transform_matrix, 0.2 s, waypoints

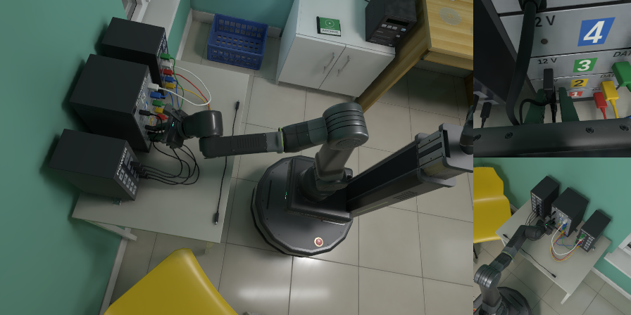R 723 56 885, 78 0 -62, 0 -100 0, 20. Base. Camera 486 435 1754, -4 -37 -93, -98 -17 11
matrix: 0.622 0.002 0.783 0.723 0.002 -1.000 0.000 0.056 0.783 0.001 -0.622 0.885; gripper: 0.020
base: 0.000 0.000 0.000

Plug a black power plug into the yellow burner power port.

matrix: 0.624 0.001 0.782 0.716 0.002 -1.000 -0.001 0.056 0.782 0.002 -0.624 0.886; gripper: 0.026
